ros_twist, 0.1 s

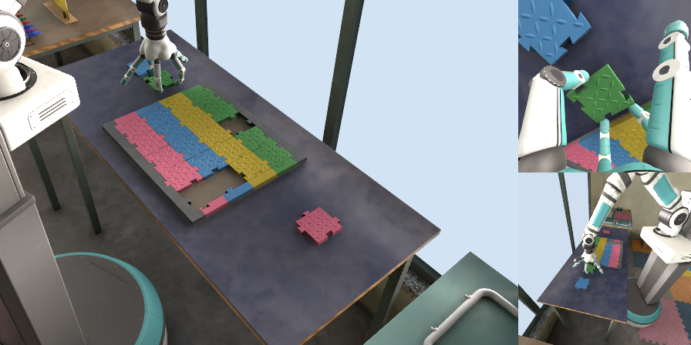R 598 3 35, 0 0 -100, -38 -93 0, 86, tips 0 -50 146, 108 -35 133, 30 41 147, -30 41 147, -109 -35 133. Base. Camera -422 -890 938, 63 33 -70, 49 -87 3

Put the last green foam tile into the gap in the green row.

twist: {linear: {x: -0.012, y: -0.107, z: 0.083}, angular: {x: -0.01, y: 0.00, z: 0.58}}
gripper: {position: 0.082}
thumb: {thumb_x: 0.000, thumb_y: 0.000, thumb_z: 0.000}
index: {index_x: 0.034, index_y: -0.015, index_z: -0.030}
middle: {middle_x: 0.000, middle_y: 0.000, middle_z: 0.000}
ring: {ring_x: 0.000, ring_y: 0.000, ring_z: 0.000}
little: {little_x: 0.000, little_y: 0.000, little_z: 0.000}
cmd_vel: {linear: {x: 0.000, y: 0.000}, angular: {z: 0.00}}
